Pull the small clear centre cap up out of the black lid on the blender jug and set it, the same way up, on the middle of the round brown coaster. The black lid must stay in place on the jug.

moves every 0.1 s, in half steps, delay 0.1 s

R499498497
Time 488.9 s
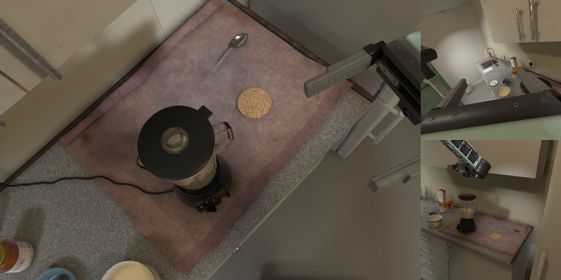C568 R521583281409507458459511591110e597533238

R488506501502502496500
R474518507502506492493
R455534514503512484500
R441544520505518476487
R436550522508522470500
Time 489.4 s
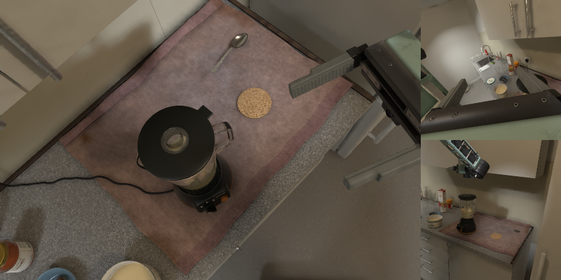C568 R515587283408514463465512593099e596533238

R438548523509524469493
R440546522509524469500
R445544522509524469494
R446544520507524468500
R448542519507524468493
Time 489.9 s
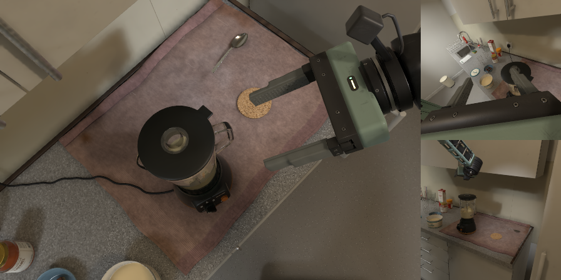C568 R500599289410539482486513598084e591532237

R450542520509524469500
R450544520509524469494
R449546522509524469500
R446548523507524468493
R442552523509524469500
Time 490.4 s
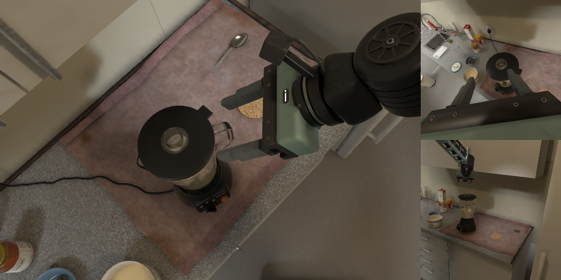C568 R488610295422562502508508599064e584533237

R438558523509524469500
R441554520507518477500
R450546515
R466536510502504496500
R480522504
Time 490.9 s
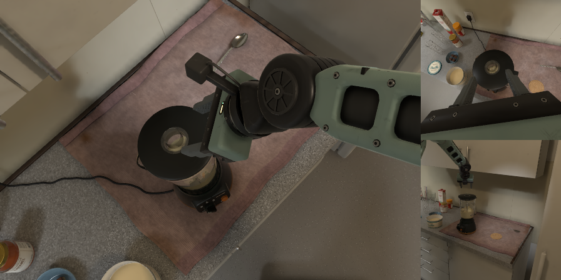C568 R475623300435575515522500597064e570537242

R490510497
R496502498
hold
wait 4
R502496496
hold
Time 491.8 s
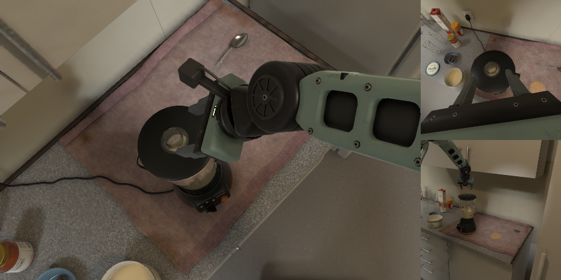C568 R473625300435575515523500597064e568539244

hold
hold
R488510501
R479524503500500500492
R466538506
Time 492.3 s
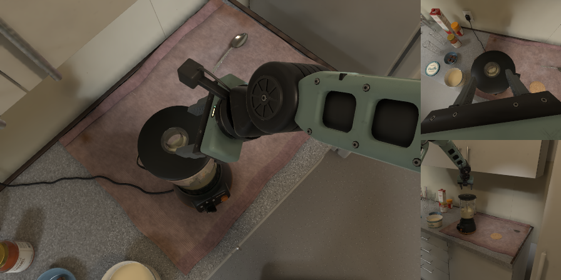C568 R472626300435575515523500597064e568539245

R461544507501500498500
R462546506
R469540505500500500481
R479530503
R486518502
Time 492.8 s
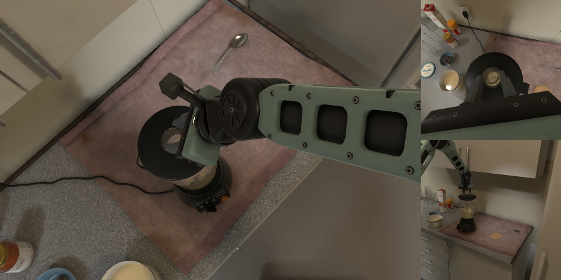C568 R464636302436575515523500597037e560545251

R494508499
hold
hold
R501500498500500500463
hold
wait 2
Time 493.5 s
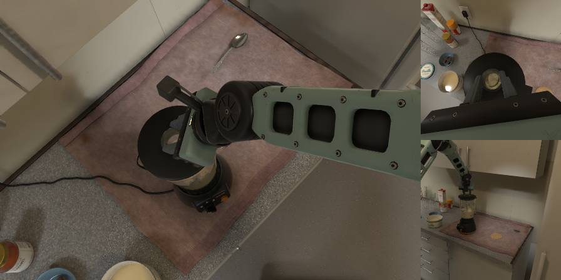C568 R462638303436575515523500597032e558547253

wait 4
R501500498
R501504498
R501506498
hold
R499498497
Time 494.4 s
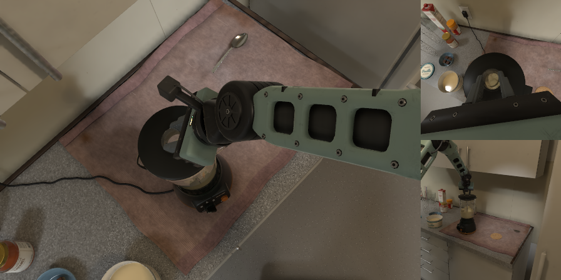C568 R462638303435575515523500597031e559547254

R499484497
R499470497
R501456498
R500458496
R501464498
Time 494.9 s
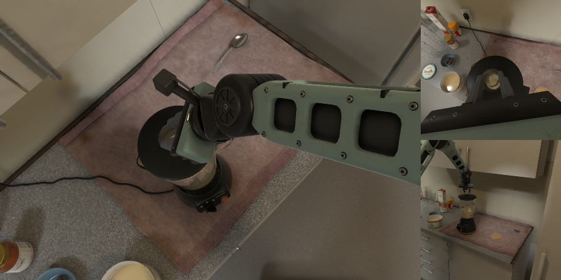C568 R462633303436575515523500597031e559546251

R499474497
R501484498
hold
hold
hold
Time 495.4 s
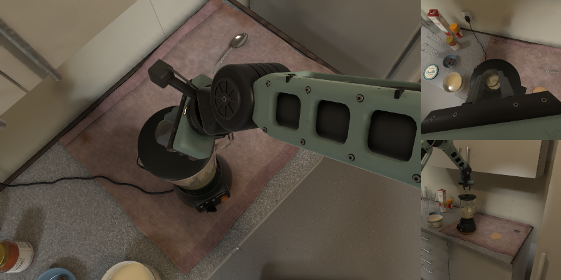C568 R462628303436575515523500597031e559544248

R513496513502502501500
R531494528502506501500
R555494552500510500500
R570496566500512500500
R583502581500514500500
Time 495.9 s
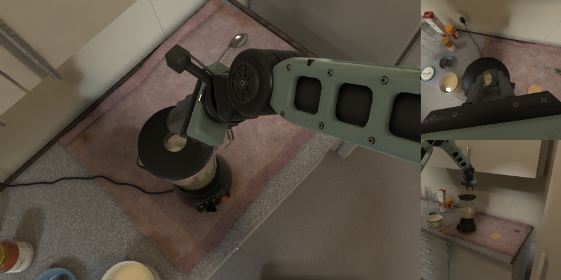C568 R469628310436575518527500596031e562543249

R585508582500516500500
R584522584501518498500
R580536582501520498500
R572556576500520500500
R563570571500522500500
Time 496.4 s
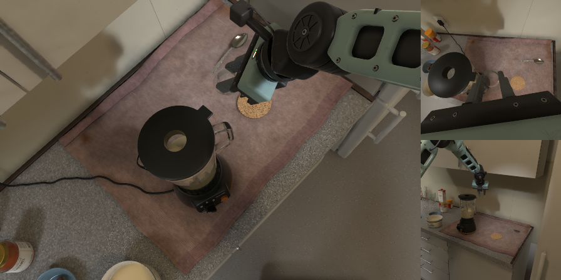C568 R489633330440575527541500591031e570545256

R551584563502522501500
R539594557502522501500
R529602550500522500500
R522606546500520500500
R515608541503520499500
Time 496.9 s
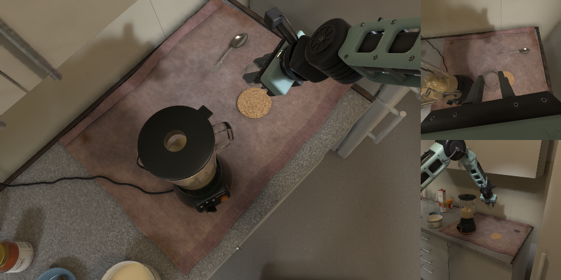C568 R500655345445575537556500583031e574555271

R511612537502520501500
R504610533502520501500
R500612531500518500500
R497612530500516500500e498602555
R496612527502514501500e495604547
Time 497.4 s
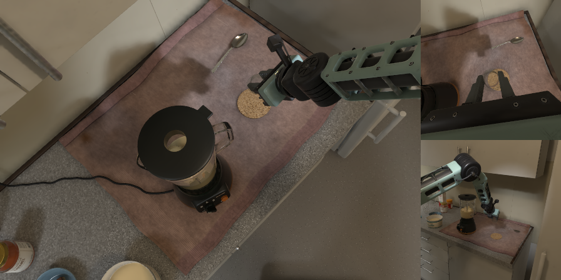C568 R502683354452575546569500573031e577577288

R493612523502512501500e496608540
R492604521
R492584516500504500500
R492560512
R495536506
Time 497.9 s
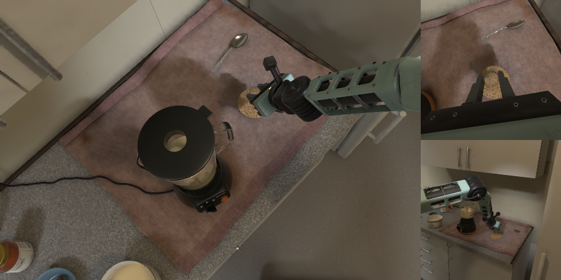C568 R500708360455575549574500567031e575601297

R496520503
hold
hold
hold
R501498498
R499502497500498500500
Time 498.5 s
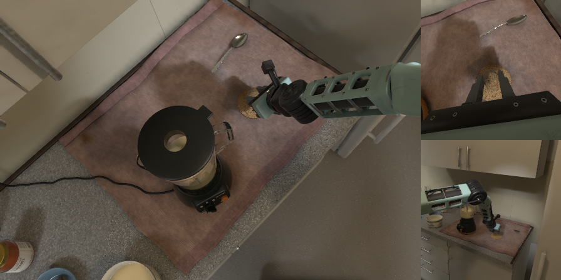C568 R499712361455575549574500567031e574607298

R497508496
R496510498
R496510498
R499510497
R499510497
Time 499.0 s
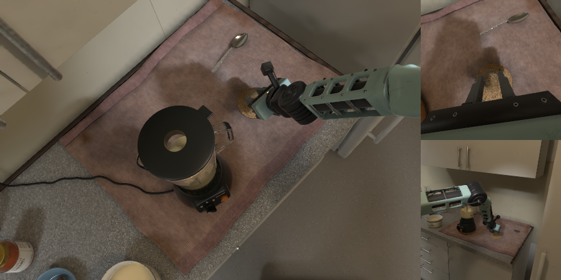C568 R499714361455575549573500568031e574609298

R501510498
R498508499
R499510497
R499498497
hold
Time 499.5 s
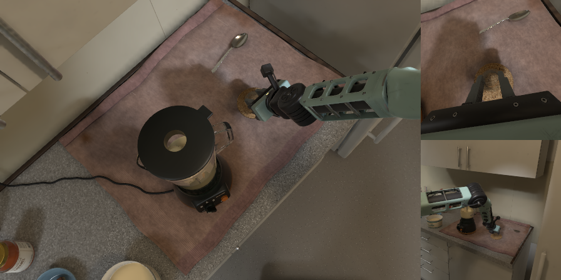C568 R499716361455575549573500568031e574611298

hold
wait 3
R501498498500500500534
hold
hold
hold
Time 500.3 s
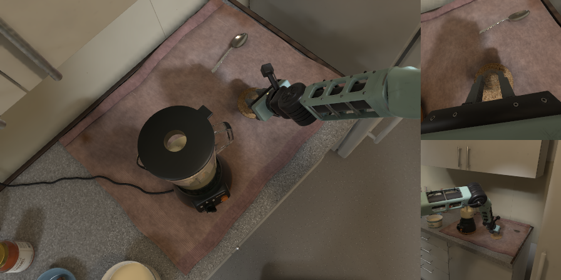C568 R499715361455575549573500568033e574610298

R499498497
hold
R502490496
R506474492
R515452483
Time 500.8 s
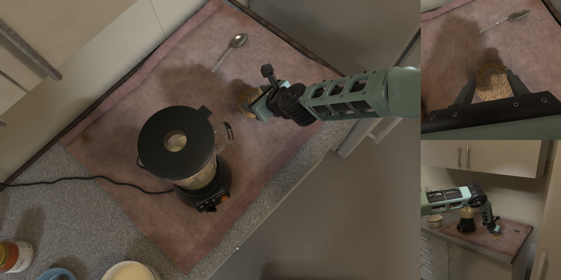C568 R499715361455575549573500568065e574610298

R525432472
R532420462
R539418457
R536428460
R528448467
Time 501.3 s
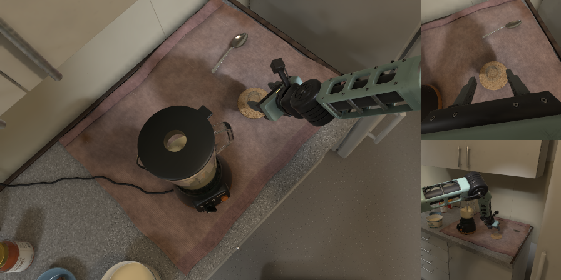C568 R505700354455575549573500568065e583595296

R515468478
R508484488
hold
hold
hold
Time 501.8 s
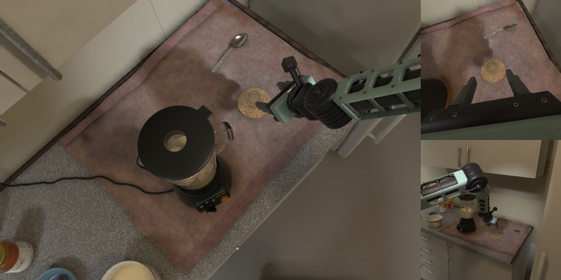C568 R509693350455575549573500568065e588587294

hold
hold
hold
hold
hold
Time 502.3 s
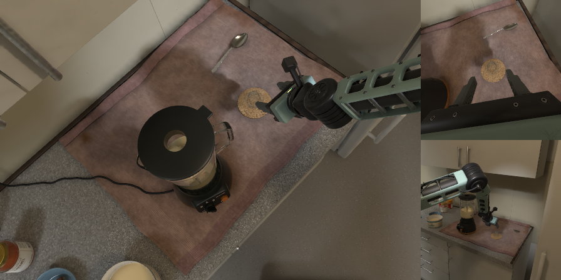C568 R509693350455575549573500568065e588587294

hold
hold
hold
hold
hold
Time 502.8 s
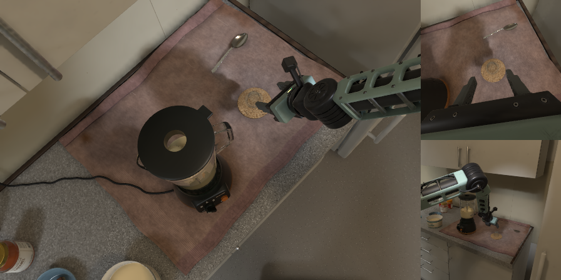C568 R509693350455575549573500568065e588587294

done
